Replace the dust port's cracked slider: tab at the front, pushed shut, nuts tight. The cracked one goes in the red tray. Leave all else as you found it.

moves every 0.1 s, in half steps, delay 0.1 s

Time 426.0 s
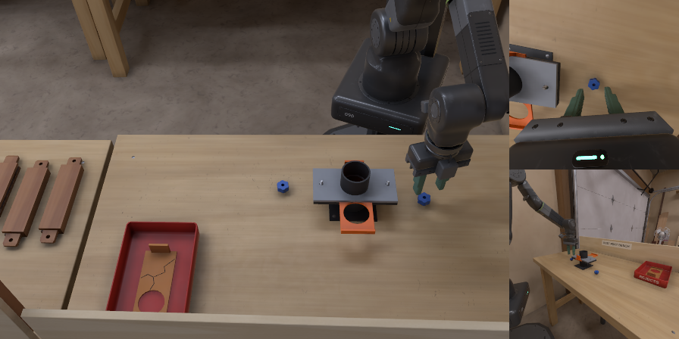C550 R576729420500600501597500523039e583614493

hold
hold
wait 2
R497498503
hold
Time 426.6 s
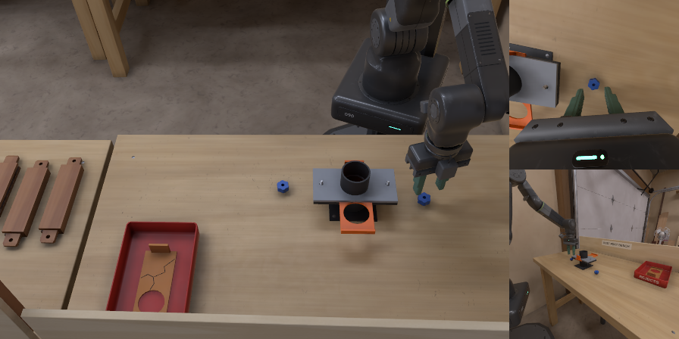C550 R576729420500600501597500523039e583614493

hold
hold
R500524503500498500500
R502546504497496500500
R500552503
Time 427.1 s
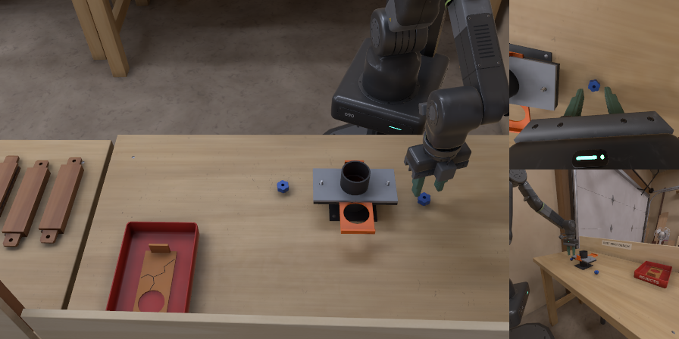C550 R576732420500600500597500524039e583614492

R499542504500500500500
R499530502
R499516502
hold
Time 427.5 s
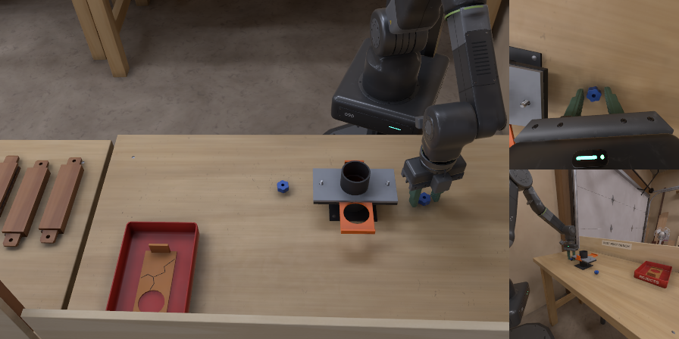C550 R576740420500600500597500524039e584617487

hold
R500498503500500500461
hold
hold
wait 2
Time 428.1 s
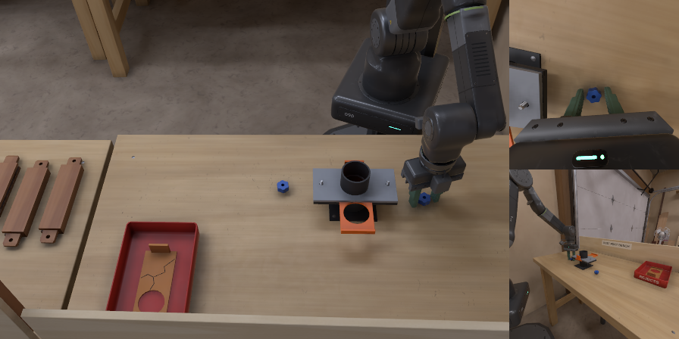C550 R576741421500600500597500524033e584617486

hold
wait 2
R499484502500486500500
R496466502498470499500
R485452502498444499500
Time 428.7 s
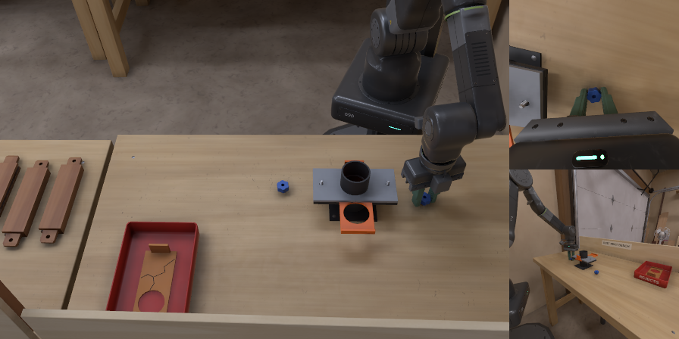C550 R576740421500600500596500528025e584617487

R473446503500422500500
R466446502500410500500
R462446504500404500500
R459450504500402500500
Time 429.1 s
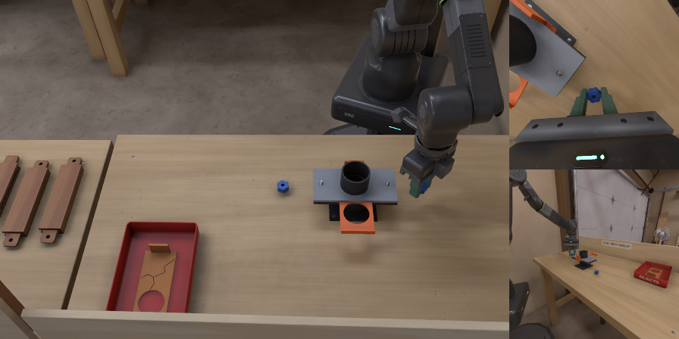C550 R571729421501600500569500572025e581614494

R459454504499402502500
R459460504499404502500
R459468504500404500500
R465482504500404500500
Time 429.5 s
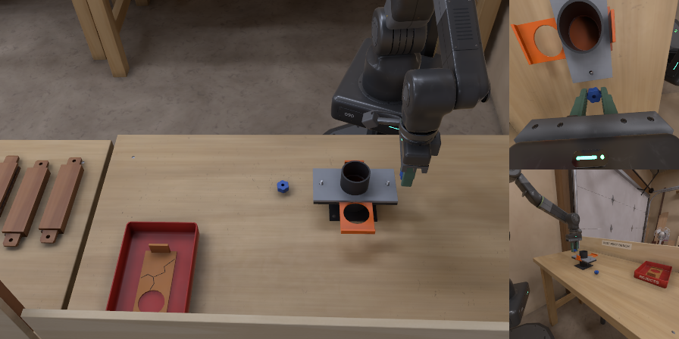C550 R563719421500600500504500600025e578612499

R469494502500410500500
R479506503500428500500
R487516502500448500500
R496514502499470502500
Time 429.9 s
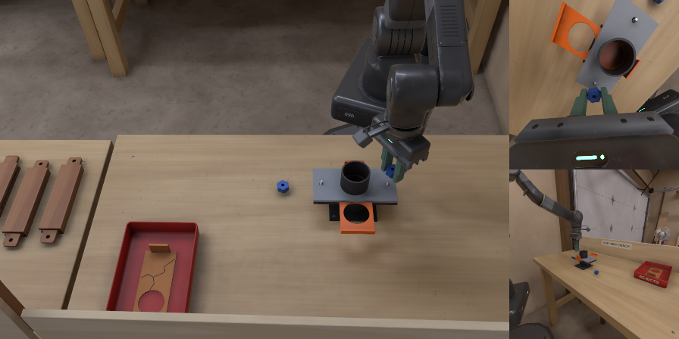C550 R556717422501600501444500583025e576612499

hold
hold
hold
R500508503
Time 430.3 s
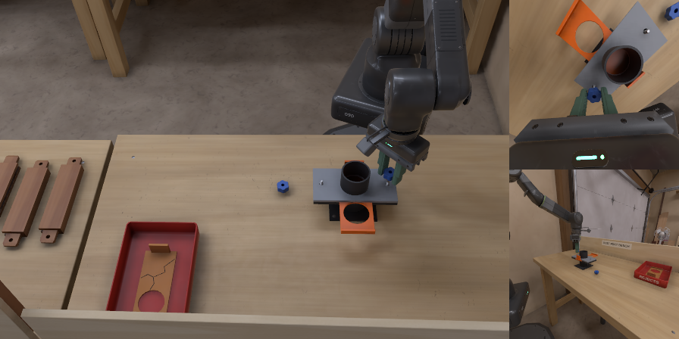C550 R556719422500600500433500575025e576612498

R500518503
R500520503
R500514503500508500500
R502506501500548500500
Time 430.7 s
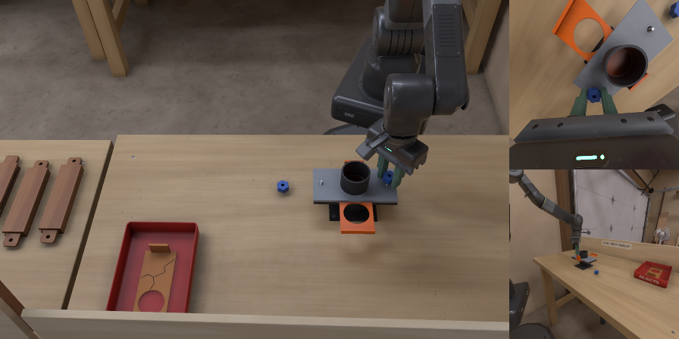C550 R556723422500600500434500575025e576613496

R502502501500592500500
R502502501498614499500
R502502501500618500500
R502502501500618500500
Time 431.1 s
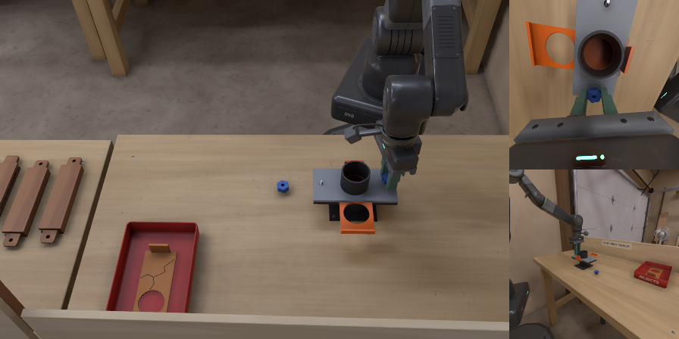C550 R555723422500600500494500600025e576613496

R502502501500616500500
R502502501500616500500
R502502501500618500500
R502502501500618500500
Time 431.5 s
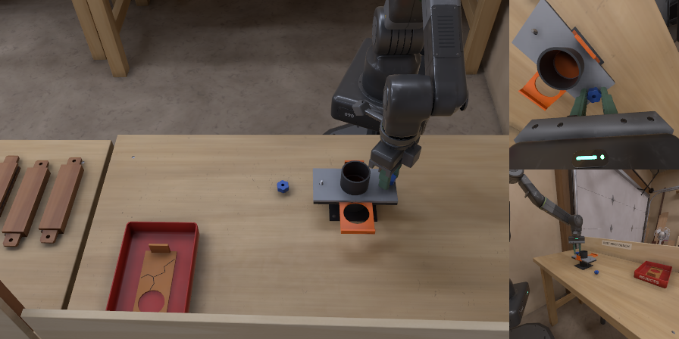C550 R556723422500600500572500570025e576613496

R500502500500618500500
R500502500500618500500
R500502500500618500500
R500502500500618500500
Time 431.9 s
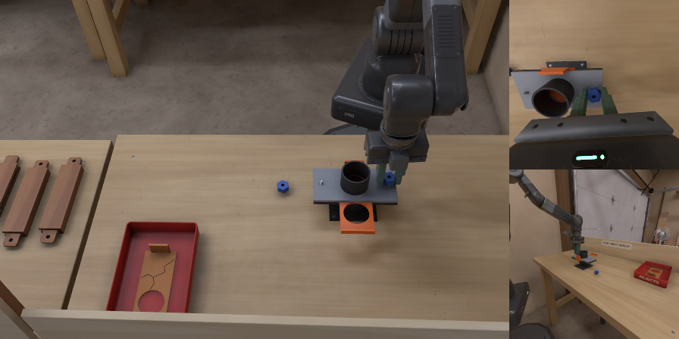C550 R556723422500600500599500490025e576613496

R500502500500618500500
R500502500500618500500
R500502500500618500500
R499502502500618500500
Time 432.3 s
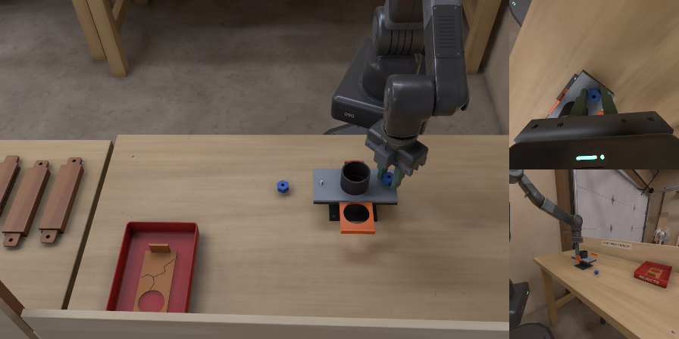C550 R556723422500600500557500418025e576613496

R499502502500616500500
R499502502500616500500
R499502502500618500500
R499502502500618500500
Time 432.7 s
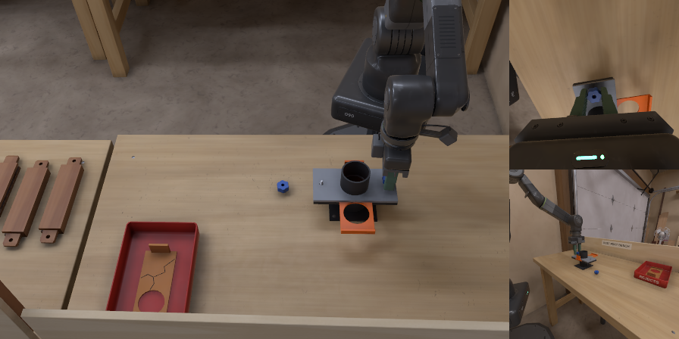C550 R556723422500600500474500403025e576613496

R500502503500618500500
R500502503500618500500
R500502503500610500500
R500502503500570500500
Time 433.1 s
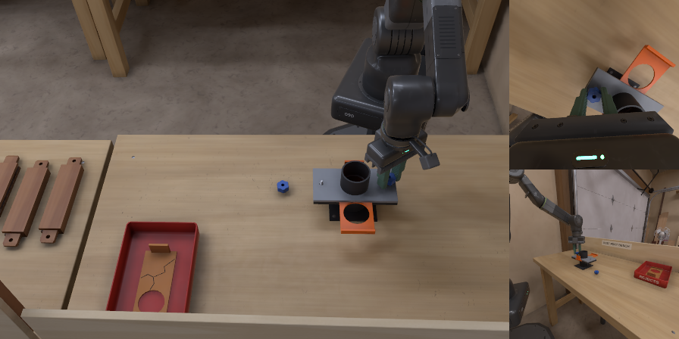C550 R556723422500600500410500457025e576613496

hold
R500502503500506500500
hold
hold
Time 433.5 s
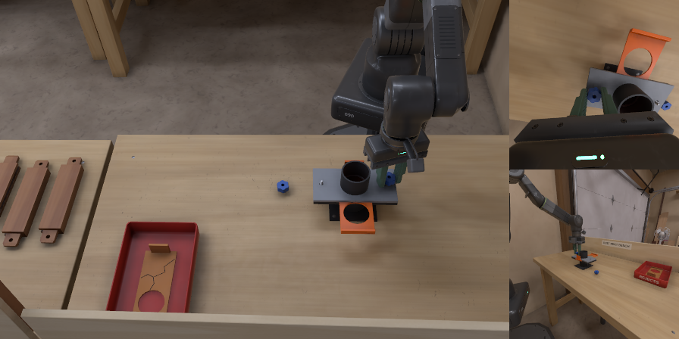C550 R556723422500600500403500477025e576613496

R500498503
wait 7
R500498503500500500510
hold
hold
hold
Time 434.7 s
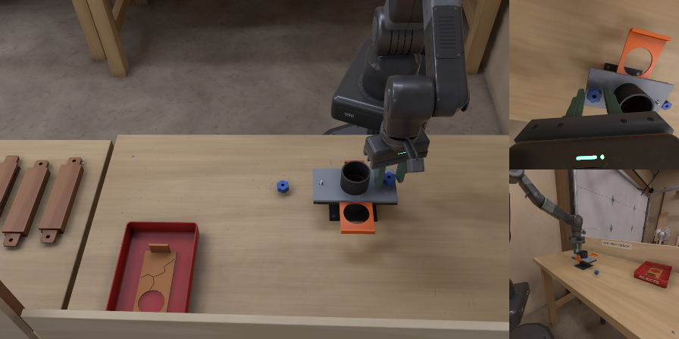C550 R556723422500600500403500477035e576613496

hold
R500500500500470500500
R500502500500424500500
R500502503500396500500
R500500503500388500500
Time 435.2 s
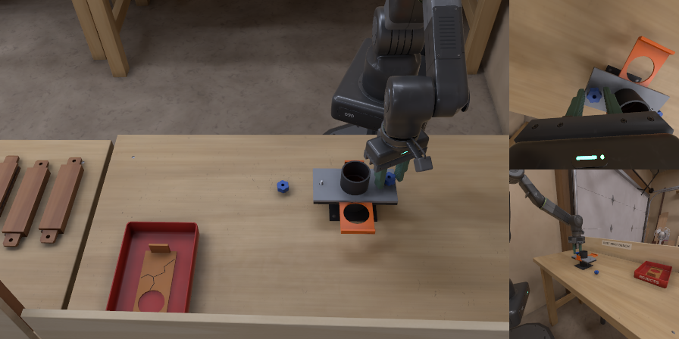C550 R556724422500600500412500452035e576613495

R499498502500386500500
R499498502500386500500
R500498503500386500500
R500498503500386500500
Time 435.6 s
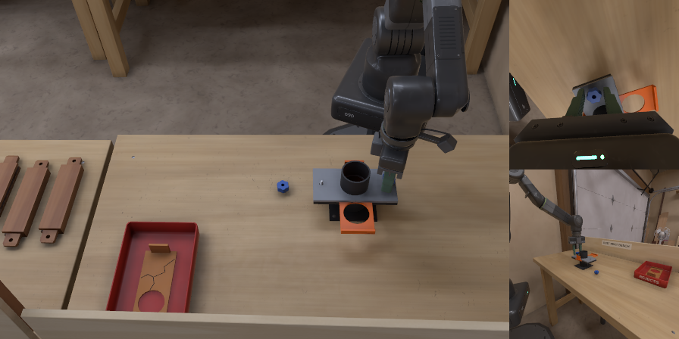C550 R556724422499600500477500403035e576613496

R500498500500386500500
R500500500500386500500
R500500503500386500500
R500498503500386500500
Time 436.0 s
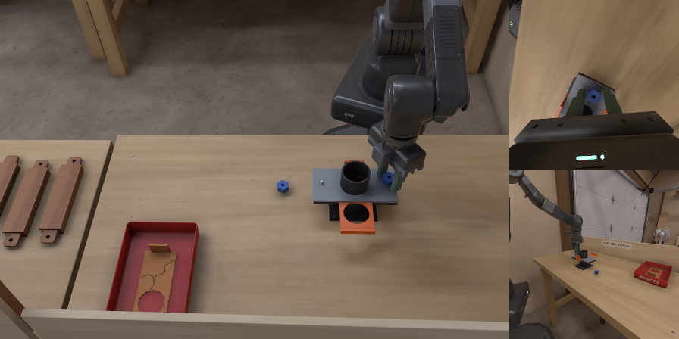C550 R556724422500600500558500418035e576613496

R499498502500388500500
R499498502500388500500
R500498503500386500500
R502498501500386500500
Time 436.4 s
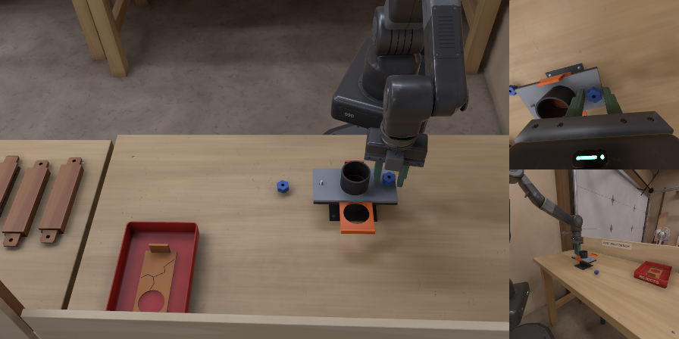C550 R556724422500600499599500488035e576613496

R502500501500386500500
R499500502500386500500
R499498502499386502500
R499498502499386502500
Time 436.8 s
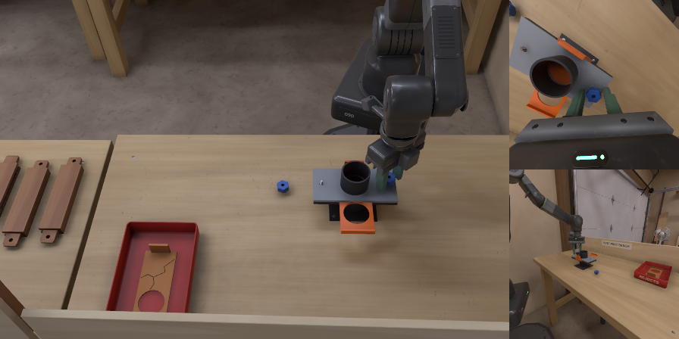C550 R556724422501600500574500567035e576613496

R500498503500386500500
R500498503500386500500
R502498501500386500500
R502498501500386500500
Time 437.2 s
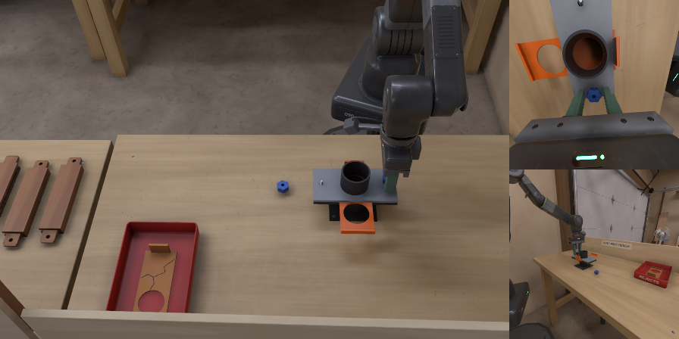C550 R556724422501600500499500600035e576613496

R499500502500386500500
R499500502500388500465
R499500502500416500500
R502498501498460499500
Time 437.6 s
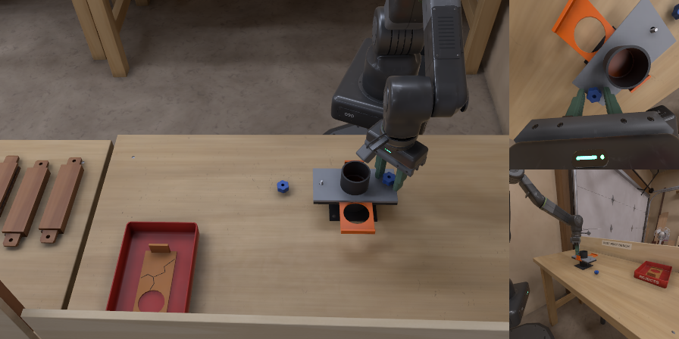C550 R556724422500600501425500566035e576613495

hold
hold
hold
hold
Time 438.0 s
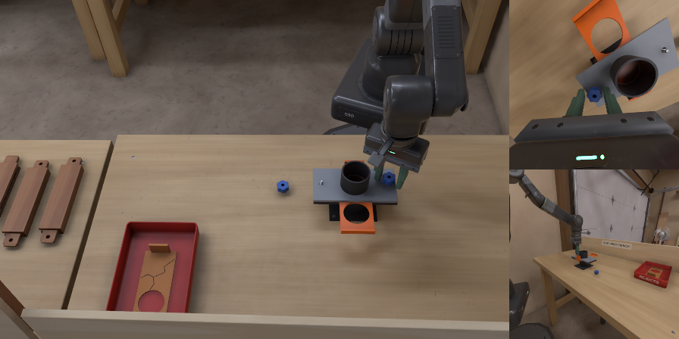C550 R556723422501600500414501552035e576613496

hold
hold
R500500500500532500500
R500500500500580500500
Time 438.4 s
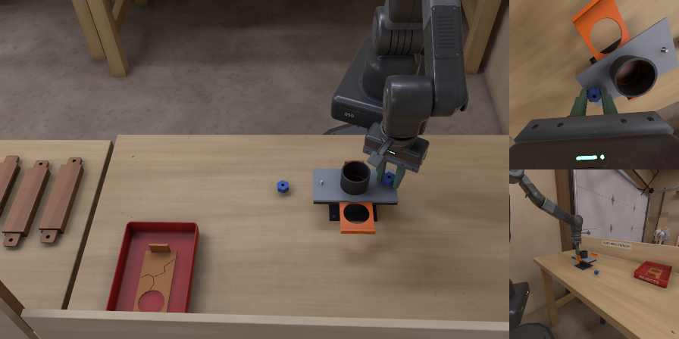C550 R556724422501600500414500552025e576613496

R500500500500610500500
R500500500500620500500
R500500500500622500500
R499500502500620500500
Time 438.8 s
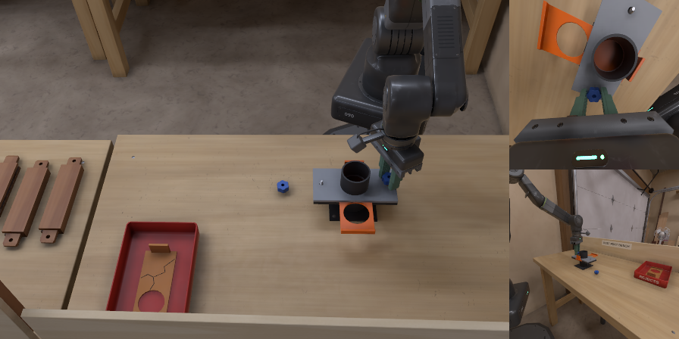C550 R556724422501600500469500595025e576613496

R499500502500620500500
R499500502500622500500
R500500503500622500500
R500500503500620500500
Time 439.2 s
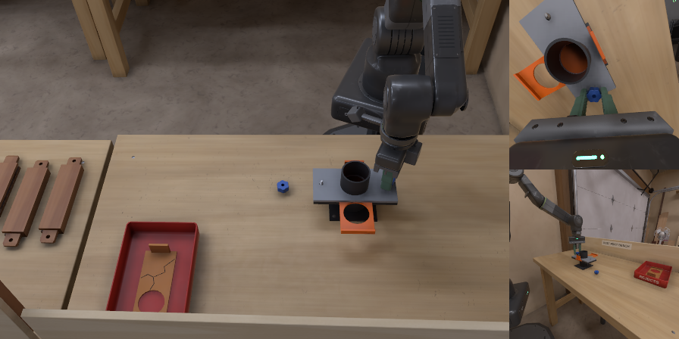C550 R556724422500600499555500583025e576613496

R500500503500620500500
R500500503500620500500
R500500503501622498500
R500500503501622498500
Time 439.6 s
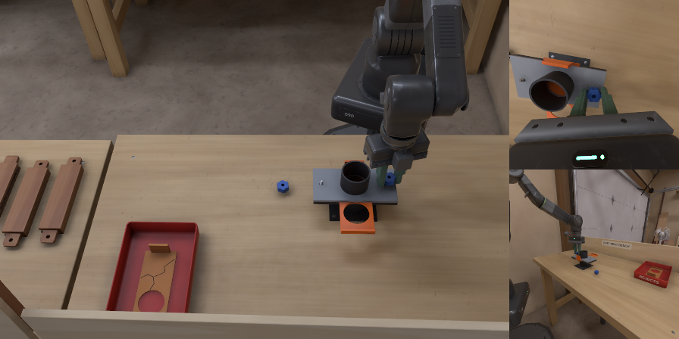C550 R556724422500600499600501509025e576613496

R500500503500620500500
R500500503500620500500
R500500503500622500500
R500500503500622500500
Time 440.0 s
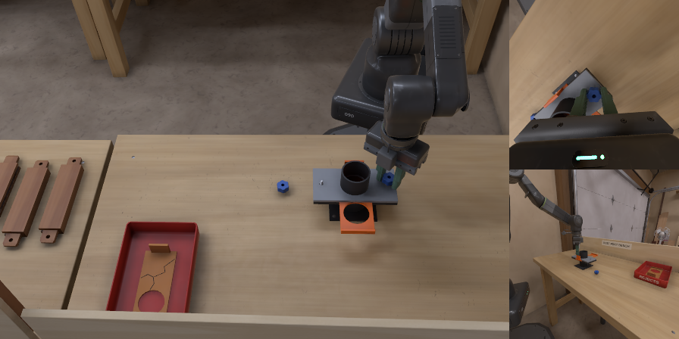C550 R555724422499600500569500428025e576613496

R502500501500620500500
R502500501500620500500
R502500501498620499500
R502500501500622500500
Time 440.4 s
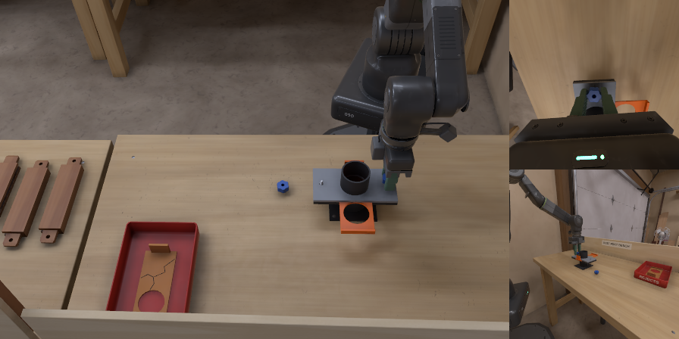C550 R555724422499600501487501401025e576613495

R502500501500622500500
R502500501500620500510
R502500501500590500500
R502500501500542500500
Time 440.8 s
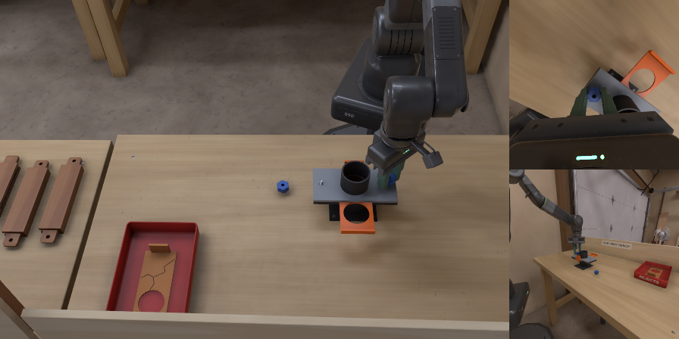C550 R556724422500600501414500449025e576613495

hold
hold
R499498502
hold
hold
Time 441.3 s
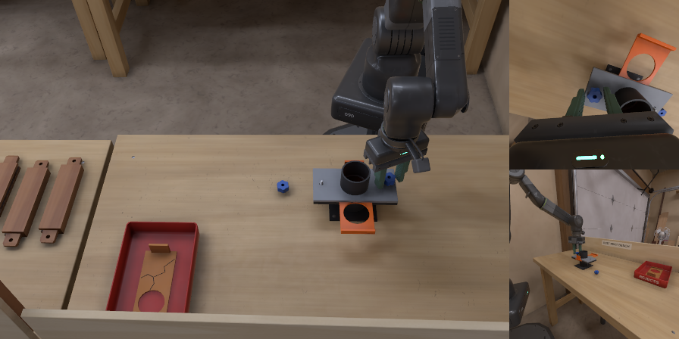C550 R556724422500600501406501465035e576613495

R499498502499492502500
R499498502499454502500
R502500501500412500500
R502500501501390498500
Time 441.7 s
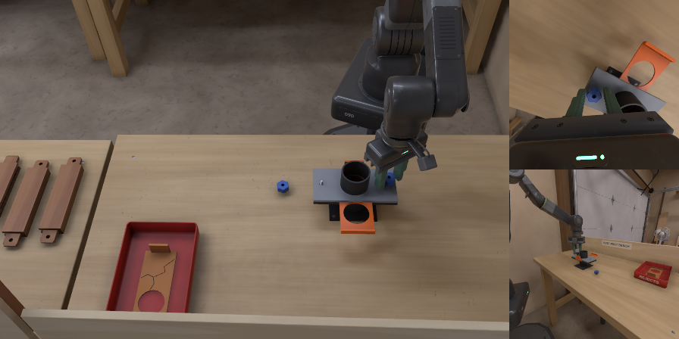C550 R556724422499600500417500445035e576613495

R500498503500386500500
R499498502498386499500
R499498502500386500500
R499500502500386500500
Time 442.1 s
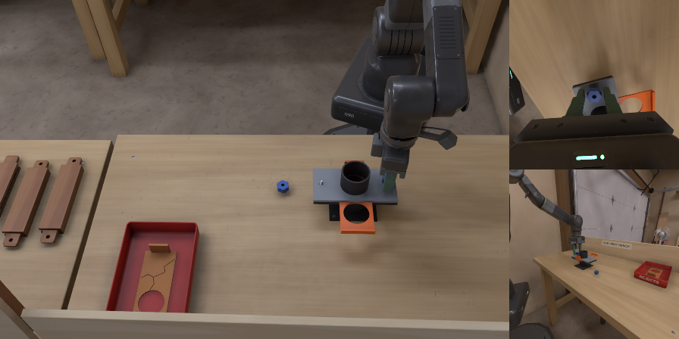C550 R556724422500600500486500401035e576613496

R502500501500386500500
R500498503500386500500
R500498503500386500500
R499498502500386500500
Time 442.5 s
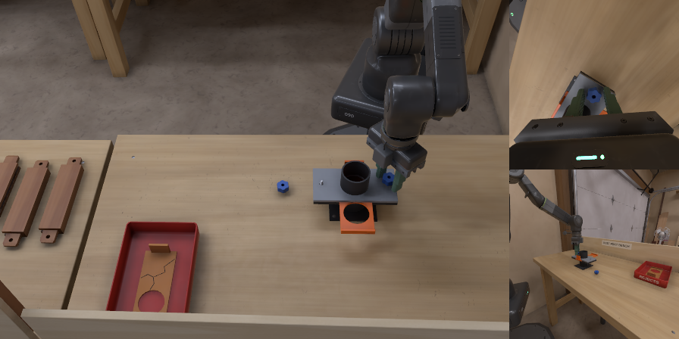C550 R556724422499600500565500424035e576613496

R500500500500388500500
R502500501500388500500
R500498503500386500500
R500498503500386500500
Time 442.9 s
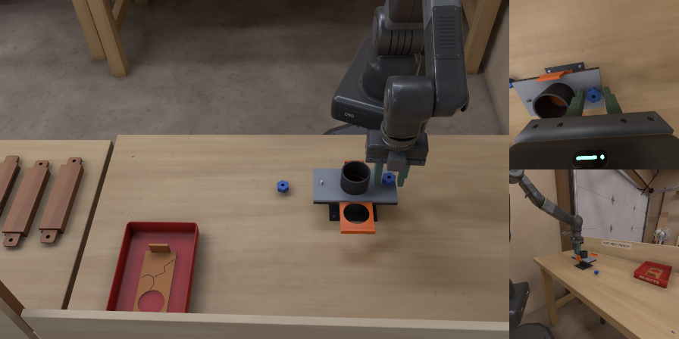C550 R556724422500600500600500498035e576613496

R499498502500386500500
R500500500500386500500
R499500502500386500500
R500498503500386500500
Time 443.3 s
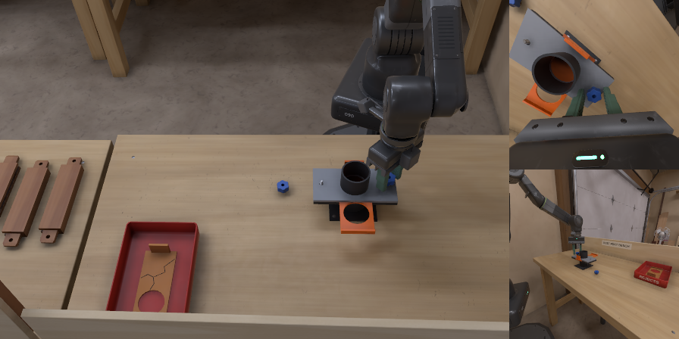C550 R556724422500600500568500574035e576613496

R500498503500386500500
R502498501499386502500
R500500500500386500500
R499498502500386500500
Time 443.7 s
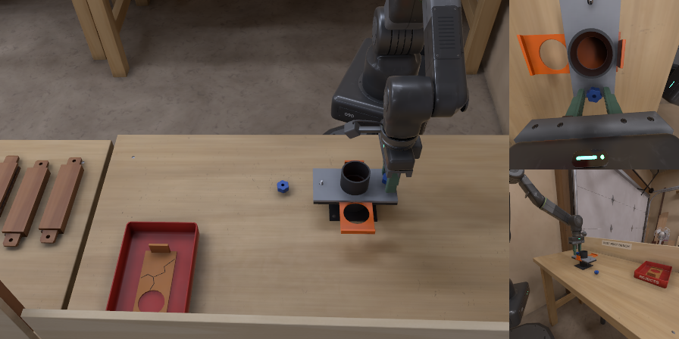C550 R556724422500600500490500599035e576613496

R499500502498388499500
R500498503498388499500
R500498503500394500465
R500498503500432500500
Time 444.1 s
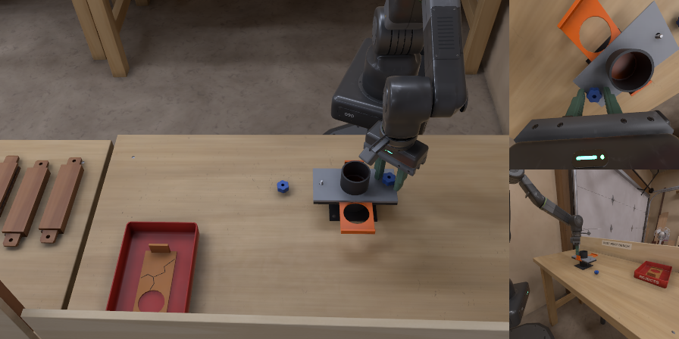C550 R556724422501600500419500559035e576613495

hold
R500500500500496500500
hold
hold
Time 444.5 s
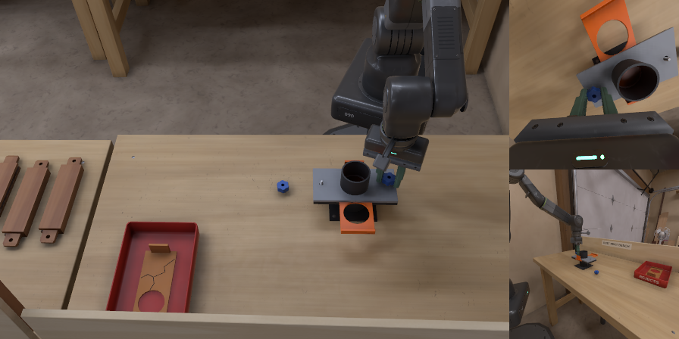C550 R556724422501600501409500541025e576613495

R500500500499510502500
R500500500499550502500
R500500500500594500500
R500500500500616500500
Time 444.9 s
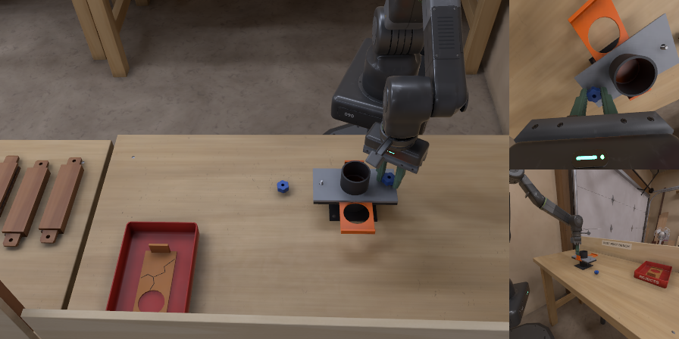C550 R556724422501600500422500563025e576613495

R500500500500622500500
R499500502500622500500
R499500502500620500500
R499500502502620501500
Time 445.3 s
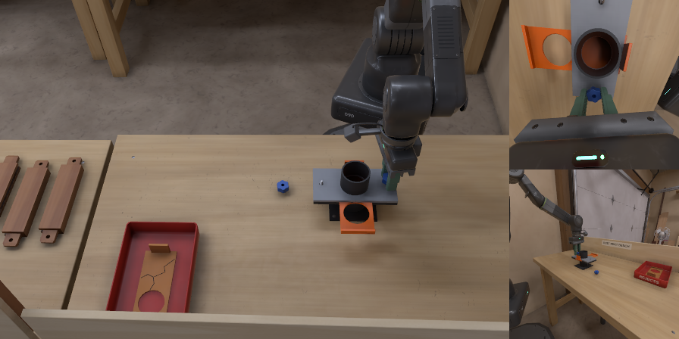C550 R556724422501600500500500600025e576613496

R499500502502620501500
R499500502500622500500
R499500502500622500500
R500500503500620500500
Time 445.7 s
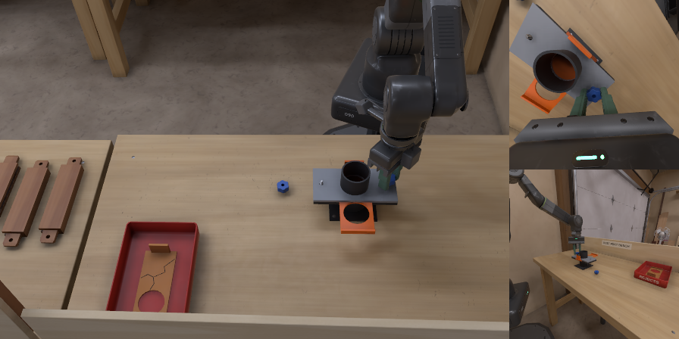C550 R556724422500600499578500562025e576613496

R500500503500620500500
R500500503500622500500
R500500503501622498500
R500500503501620498500
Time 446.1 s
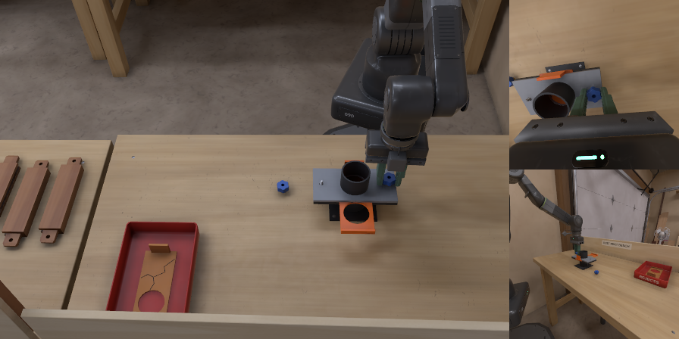C550 R556724422499600499597500477025e576613496

R500500503500620500500
R500500503500620500500
R500500503500622500500
R502500501500622500500
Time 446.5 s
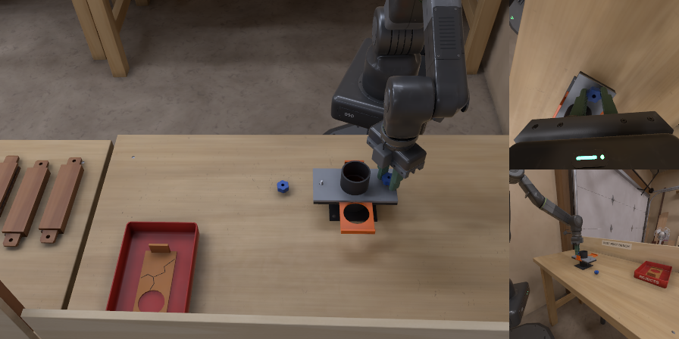C550 R555724422499600500544500410025e576613496

R502500501498620499500
R502500501498620499500
R502500501500622500500
R502500501500622500500
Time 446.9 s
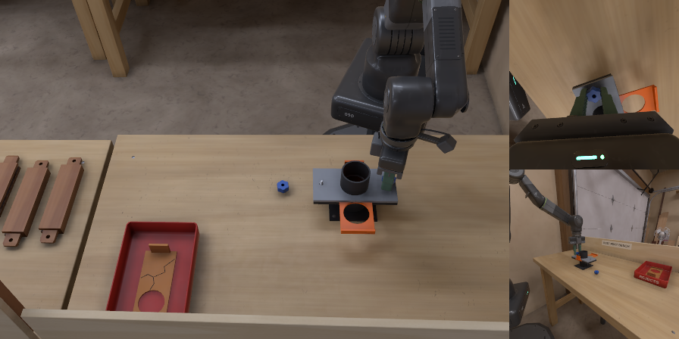C550 R555724422500600501457500410025e576613495

R502500501500612500510
R502500501500570500500
R502500501500526500500
hold
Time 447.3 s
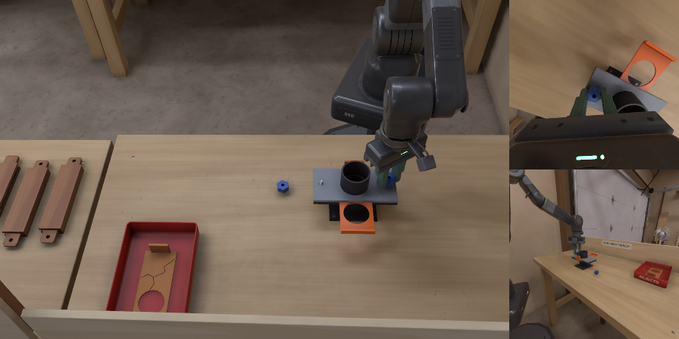C550 R556724422500600501411500454029e576613495

R500500500500492500500
R499498502500452500500
R499498502498410499500
R500498503498390499500
